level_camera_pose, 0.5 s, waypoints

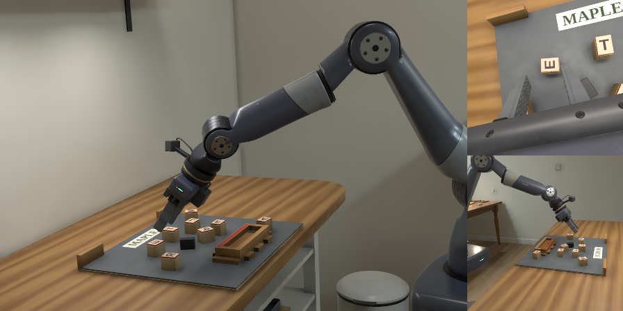R -164 397 1291, -56 80 19, 33 1 95, 43. Camera 485, -1 20 98, 100 5 0
R459599573444580519533501595043

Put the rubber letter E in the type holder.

R460602572448580530552501586043
